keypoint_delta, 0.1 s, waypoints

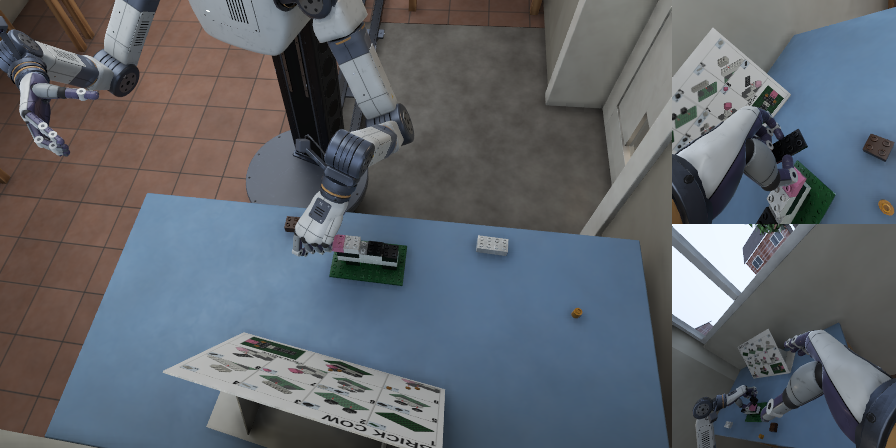R -548 661 643, 93 19 -30, -31 3 -95, 96, tips 15 -12 123, 21 106 124, 4 106 125, -13 107 122, -28 104 102. L -123 901 483, -3 100 -4, 63 5 78, 16, tips 17 -25 107, 18 -66 108, 6 -45 63, -10 -43 56, -22 -41 51. Base. Camera 1002, -8 86 51, 100 9 0

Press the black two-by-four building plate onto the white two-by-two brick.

R500500500 L522499501493499485503501518t499491496i502511496m500501501r500500500l501500501 B500500500
